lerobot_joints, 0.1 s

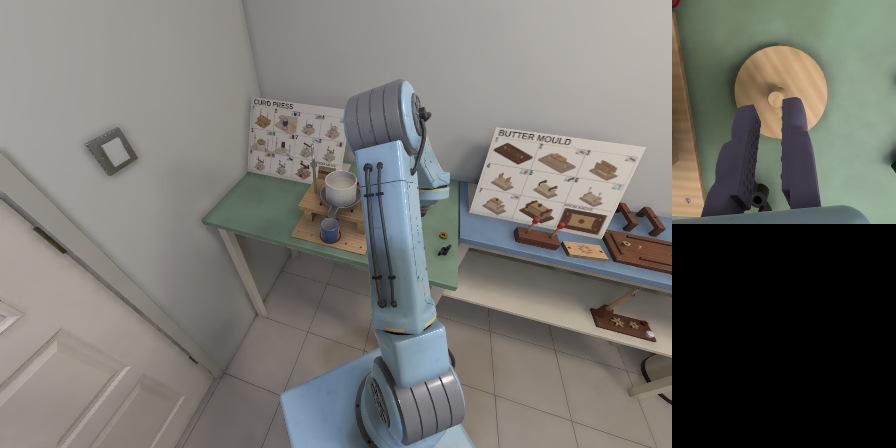R joints 6 38 -43 118 -80 -30 -79, 487 -322 103, 42 -27 -87, -54 -84 0, 16. Torso joints 538. Base. Head -23 46. Camera 14 154 677, 64 -27 -72, -39 -92 0
{"j1.pos": 6.3, "j2.pos": 38.1, "j3.pos": -42.7, "j4.pos": 118.2, "j5.pos": -80.4, "j6.pos": -30.1, "j7.pos": -79.3, "grip.pos": 22, "t1.pos": 538.1, "forward.pos": 0.0, "left.pos": 0.0, "turn_left.pos": 0.0, "pan.pos": -23.0, "tilt.pos": 45.9}

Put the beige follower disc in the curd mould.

{"j1.pos": 8.6, "j2.pos": 40.1, "j3.pos": -41.8, "j4.pos": 117.5, "j5.pos": -76.5, "j6.pos": -31.1, "j7.pos": -82.6, "grip.pos": 22, "t1.pos": 538.2, "forward.pos": -0.1, "left.pos": 0.0, "turn_left.pos": 0.0, "pan.pos": -23.1, "tilt.pos": 45.9}
